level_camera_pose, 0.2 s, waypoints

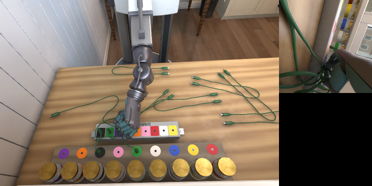R -110 540 195, -79 47 -39, 44 -1 -90, 0, tips 12 38 104, 19 58 104, 7 32 70, -8 28 64, -17 31 56. Base. Camera 582, -4 83 56, 100 5 0
R472635299421547461544499410000t500500500i500500500m500500500r500500500l500500500 B500500500

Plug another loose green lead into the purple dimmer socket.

R472635298420547461543500410000t510527476i506475476m500501500r500500499l501500501
